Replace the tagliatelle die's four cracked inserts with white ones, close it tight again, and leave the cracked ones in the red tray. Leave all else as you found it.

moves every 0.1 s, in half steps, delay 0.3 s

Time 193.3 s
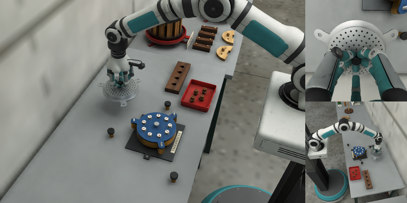C543 R473713501500600500405500469015t500485645i515496645m510513645r490512646l486495645e555596465

R570494423
R571496425r520475476
R569496425
R569498425499502498500
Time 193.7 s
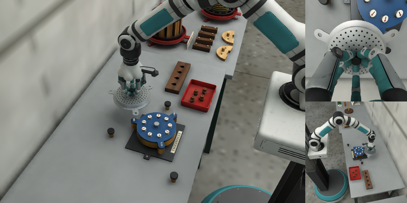C543 R487711484500600501405500469015t500485645i515495645m510513645r491512646l486495645e563582457

R567504429
R557512441
R542518455498500501500
R525520474
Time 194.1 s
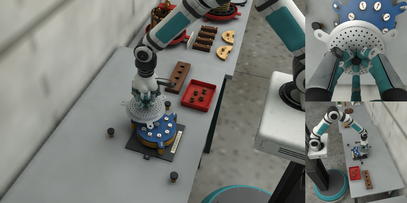C543 R502712468500600501405500470015t500485645i515495645m510513645r491513646l486495645e570573449

R512520489
R506510499
hold
R503494501
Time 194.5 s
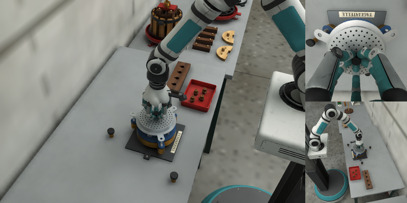C543 R509717459500600500405500470015t500485645i515495645m510513645r491513646l486496645e569573447

hold
hold
R504496503500502500500
R502498504
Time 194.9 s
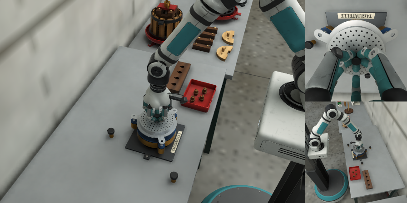C543 R509718459500600500405500470015t500485645i515495645m510513645r491513646l486496645e569573447

R502502504500502500500
R503506501
R504508500
R503506501
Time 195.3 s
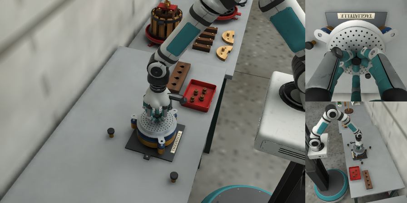C543 R509719460500600500404500471015t500485645i515495645m510513645r491513646l486496645e569574447

R503504501
R503506501
R503506501
R503506501t500522485i470508477m481476478r520475475l529511477
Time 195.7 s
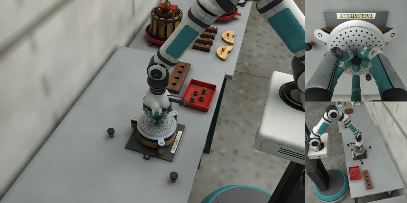C543 R509721460500600500404500472015t500485645i515495645m510513645r491513646l486496645e567575448

R503506501
R503506501
R503506501
R503506501
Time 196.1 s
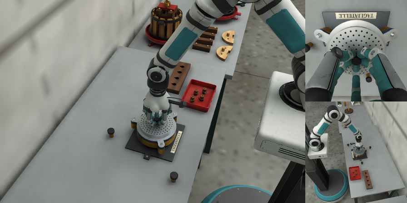C543 R509724459500600500404500472015t500485645i515495645m510513645r491513646l486496645e566577448

R503496501
hold
R503496501
hold
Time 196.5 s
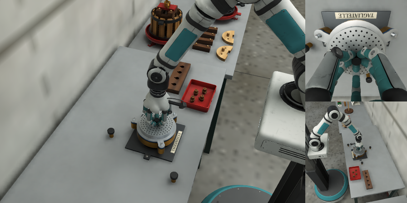C543 R509724459500600500404500472015t500485645i515495645m510513645r491513645l486496645e565577448

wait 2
Rt500519488i473507481m483479482r518478480l525509482
R503500501t500508496i488503494m493491494r508490493l511504494
Rt500499500i500500501m500500501r500499500l501500500
Ri501500500m500501500r500501500l499500500
Rm500500499
Rt500500499i500500499m500500499r500500499l500500499
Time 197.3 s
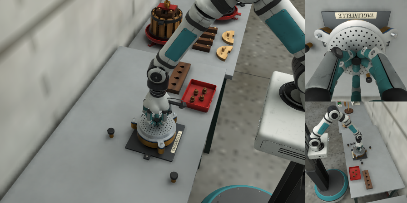C543 R509724459500600500404500472017t500484646i516495646m510513646r490513646l485495646e565577448

Rt500498499i501499499m501501499r499501499l498500499
R503492501500498500500l499500499
R503470501500496500500t500494500i505498500m503505500r496505500l494498500
R506452508500492500500t500491501i509497501m505508501r494508501l491497501
R510446524500484500500t500489501i511496501m506510501r493510501l488496501
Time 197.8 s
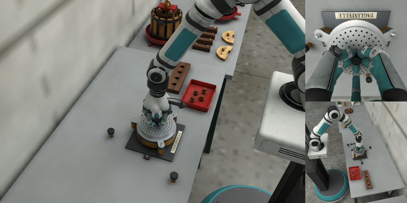C543 R509724459500600500404500471022t500481645i518494646m512515645r489515645l483495645e566577448

R519454549500474500500t500492501
R526468584500464500500t500495501
R534482609500456500500m502502500
R539494622500452500500i501500500
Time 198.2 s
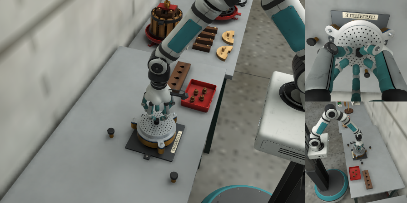C543 R511714465500600500408500460043t500470646i528491646m517524646r483524646l472491646e572571449

R540504619500452500500
R536514608500456500500
R529528586502462499500
R518548552503468501500
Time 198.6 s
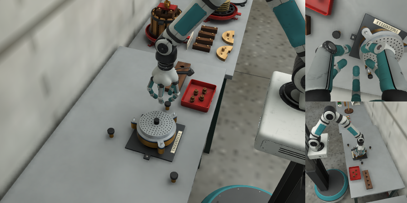C543 R518712489500600499427499432048t500468647i530490646m519526646r482526646l470491646e577571460

R508560520503476501500
R502558504502486499500
R502544499
R504522498
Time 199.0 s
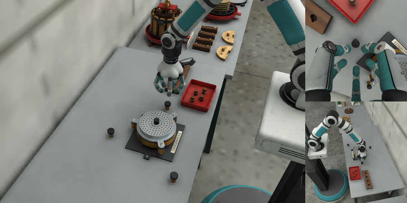C543 R522722502500600500445500416048t500468647i530490646m519526646r482526646l470491646e574577469

R502504499501500502500
R502498499
hold
hold
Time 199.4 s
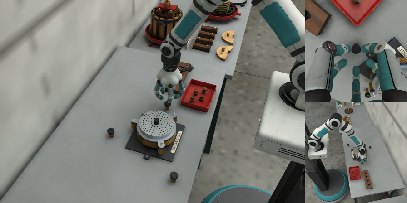C543 R522728502500600500448500415048t500468647i530490646m519526646r482526646l470491646e571581471

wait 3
R504514498
R504530498t500502500i499500500m499499500r501499500l501500500
R502542499t500506500i495502500m497497500r503496500l504501500
R501544502t500509500i492503500m495494500r505493500l507502500
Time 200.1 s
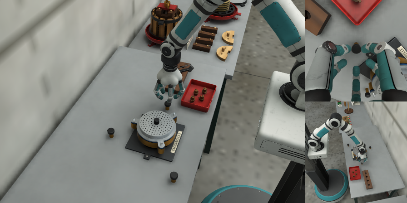C543 R522728501500600500448500415048t500468647i530490646m519526646r482526646l470491646e570581471

R503538501t500510500i490503500m494492500r506491500l510503500
R503528501t500505500i495501500m494492500r503496500l506502500
R502512499t500504500i495502500m497496500r503496500l504501500
Rt500502499i499501499m500499499r501499499
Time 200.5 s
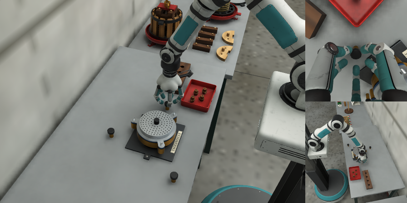C543 R522737501500600500448500415036t500475647i525492647m516522646r485521647l474492646e566588474

R502498499t500509495i488504494m494492494r507490494l511503494
Rt500517491i479507487m487482487r514481487l521507487
R503496501t500521487i473508482m484477482r517476481l527509482
R503486501t500520488
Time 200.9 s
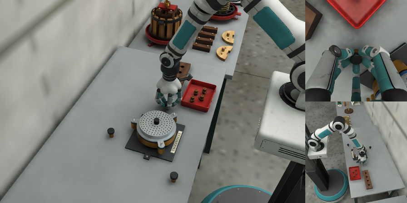C543 R522740501500600500447500415028t500479647i521494647m513518646r487518647l479493647e565589474

R503470501500494500500m485479483r516477482l525508483
R502448499500476500500
R502428499500454500500m485479484
R502408495500432500500
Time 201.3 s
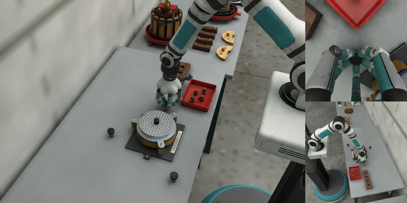C543 R522738501500600500448500415024t500481646i519494645m512516645r488516646l481494645e566587473

R505398488500418500500
R509402470500414500500
R513418451499414498500
R517448428499416498500
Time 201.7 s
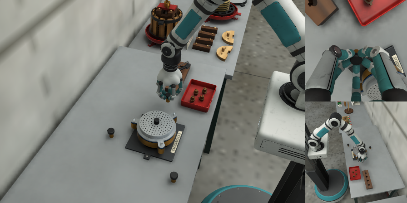C543 R522722500500600500485500401024t500481646i519494645m512516645r488516646l481494645e575575467

R520476413499416498500
R521500415498424501500
R518516430498434501500
R512534458500452500500
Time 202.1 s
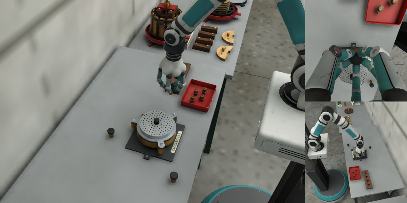C543 R525707488500600500546500411024t500481646i519494645m512516645r488516646l481494645e583566457

R507544483500470500500
R505540497497486499500
R504528503
R503514501
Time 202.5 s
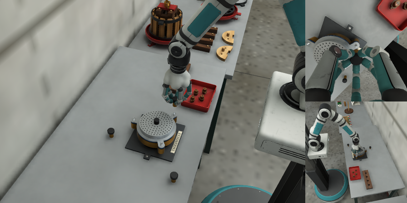C543 R528712475500600501580500439024t500481646i519494645m512516645r488516646l481494645e580567454

hold
R503498501
hold
hold
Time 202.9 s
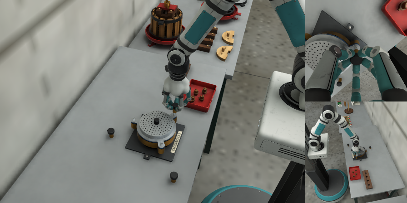C543 R528718475501600499582499442024t500481646i519494645m512516645r488516646l481494645e578569455

hold
R501500502
R502502504
R502504504
R502508504
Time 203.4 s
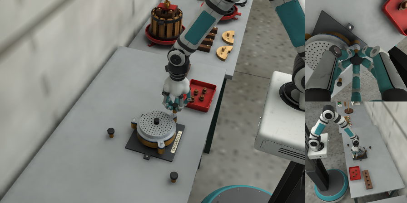C543 R528718475500600499582499442024t500481646i519494645m512516645r488516646l481494645e577569455

R501510502
R503510501
R503510501
R504510500
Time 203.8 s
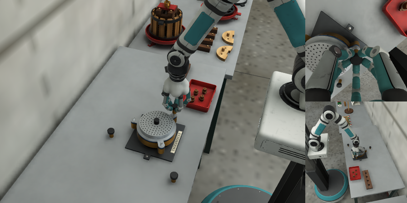C543 R528720476500600499582499442024t500481646i519494645m512516645r488516646l481494645e576570456

R503508501501500502500i475506483r516476481
hold
R503498501
hold
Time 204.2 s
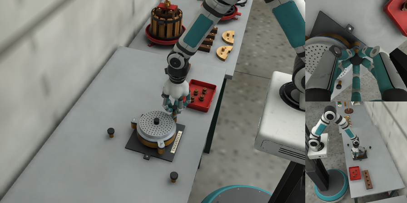C543 R528722476500600500582500442024t500481645i518494645m512517645r488517645l481494645e575571456

hold
hold
hold
hold
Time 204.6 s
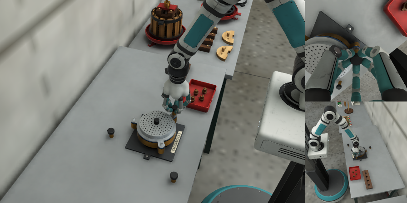C543 R528722476500600500582500442024t500481646i518494645m512516645r488516645l481494645e575571456

R503500501500544500500
R503500501500588500500l524509484
R503500501500604500500
R503500501500606500500
R503500501500608500500
R503500501500608500500
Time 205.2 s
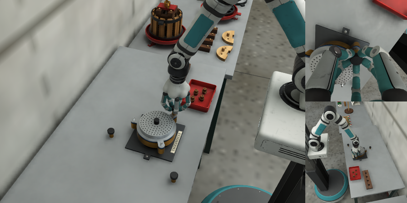C543 R528722476500600500543500410024t500481646i518494645m512516645r488517645l481495645e575571456

R501500502500606500500
R501500502500606500500
R501500502500606500500m484480484l524507484
R501500502498608501500
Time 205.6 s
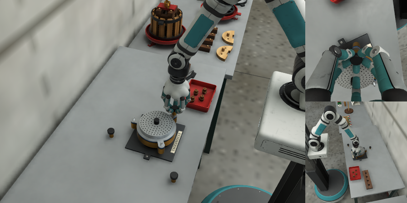C543 R528722476500600500466500406024t500481646i518494645m512516645r489517645l481495645e575571456

R501500502498608501500
R501500502500606500500
R501500502500606500500
R501500502500608500500
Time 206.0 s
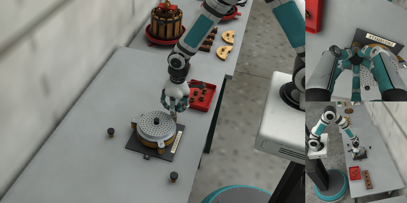C543 R528722476500600500409500458024t500481646i519494645m512516645r489516645l481494645e575571456

R501500502501608502500
R501500502501606502500
R501500502500606500500
R501500502500606500500
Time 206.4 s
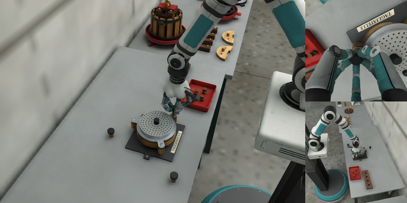C543 R528722475500600500407500536024t500481646i518494645m512516645r489516645l481494645e575571456

R501500502501606502500
R501500502501608502500
R501500502500608500500
R503500501500606500500
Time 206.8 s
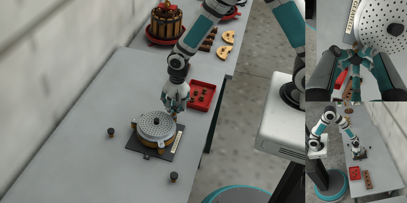C543 R528722475500600500459500591024t500481646i518494645m512516645r488516645l481494645e575571456

R503500501501606502500
R503500501501606502500
R503500501500608500500
R503500501500608500500
